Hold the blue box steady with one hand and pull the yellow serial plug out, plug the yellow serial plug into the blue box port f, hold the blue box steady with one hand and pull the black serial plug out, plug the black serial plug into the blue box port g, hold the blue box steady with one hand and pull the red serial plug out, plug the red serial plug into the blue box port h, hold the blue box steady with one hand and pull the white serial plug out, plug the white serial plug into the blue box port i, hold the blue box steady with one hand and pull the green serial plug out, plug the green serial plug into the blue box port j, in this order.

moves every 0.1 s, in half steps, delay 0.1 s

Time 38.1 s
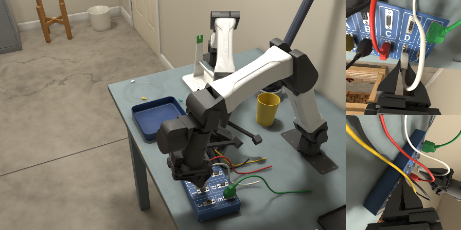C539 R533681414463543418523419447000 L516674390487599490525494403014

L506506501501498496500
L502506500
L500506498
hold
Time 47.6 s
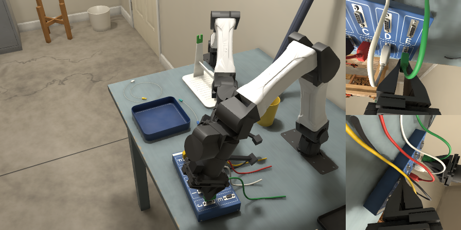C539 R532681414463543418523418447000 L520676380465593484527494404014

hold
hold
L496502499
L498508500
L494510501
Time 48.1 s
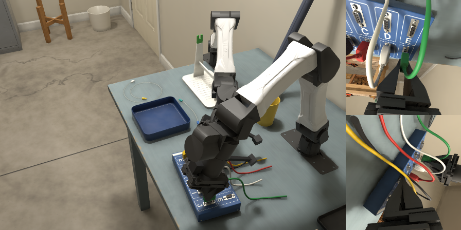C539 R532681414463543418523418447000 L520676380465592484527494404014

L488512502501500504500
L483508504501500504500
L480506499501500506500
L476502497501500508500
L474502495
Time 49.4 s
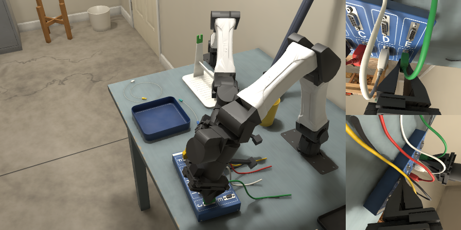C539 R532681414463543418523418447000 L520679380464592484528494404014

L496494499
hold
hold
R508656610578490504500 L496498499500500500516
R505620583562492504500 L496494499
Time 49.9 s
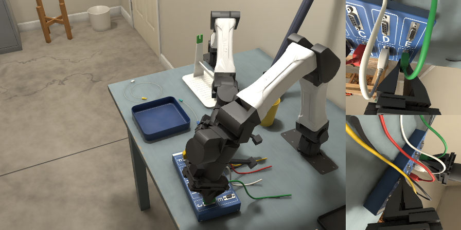C539 R532681414463543418523418447000 L520678380464592484528494404014

R504590559546492504500 L496480501
R506556535532494504500 L497464506
R506524519518494504500 L497448506
R505492505506496503500 L499434506
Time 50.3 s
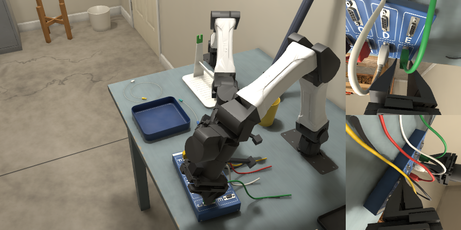C539 R532678413462541417523417449000 L518675379463591483527493404030

R500480514506494503500 L505426505502500498500
R496474532508494501500 L516424504502500500500
R491470553510494499500 L526424503502502500500
R485472571515494496500 L531426506502502502500
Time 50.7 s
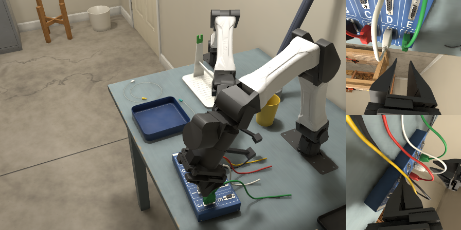C539 R531674415463541417524418448000 L517664378461590482528493404030

R481480588519496494500 L532426504501504504500
R477488602523496493500 L531430506501504506500
R476488612528496489500 L527440508
R475482614530494488540 L523454507503504504500
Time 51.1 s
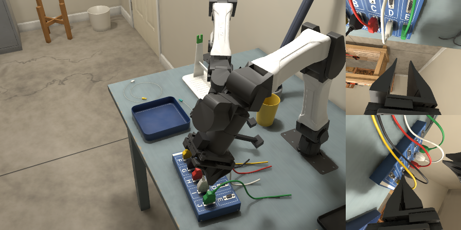C539 R527669427464547419522420444000 L520653378457588480528492404030

R476468612534494486540 L517472508
R480460608538494485540
R485460603540492483540 L507494507502504498500
R489466597540494483533
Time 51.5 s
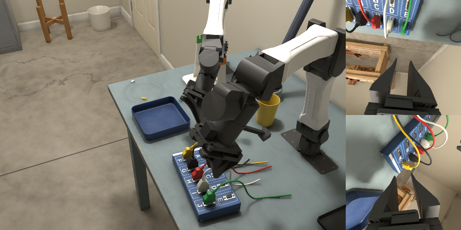C539 R522661439466555424519424437042 L522648378456588481528493404030

R497480586538492485500
R505494573534494486500
R509504556
hold
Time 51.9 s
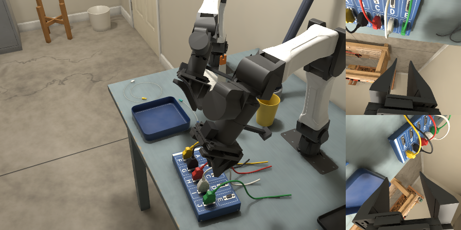C539 R518654449470566431515432428075 L522648378456588481527494404030

hold
hold
hold
R503498504
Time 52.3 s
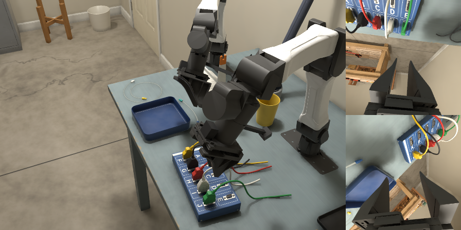C539 R519655453472572436514437424075 L522648378456588482527494404030

hold
hold
hold
hold
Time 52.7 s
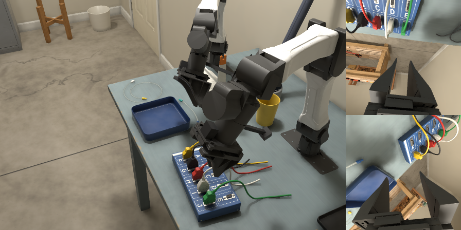C539 R519655453472572436514437423075 L522648378456588482527494404030

hold
hold
hold
hold
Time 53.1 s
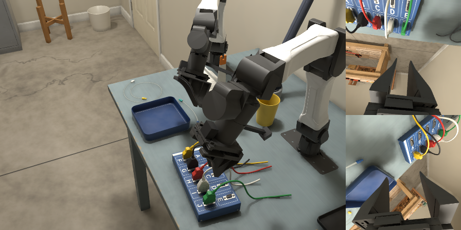C539 R519655453472572436514437423075 L522648378456588481527494404030

done
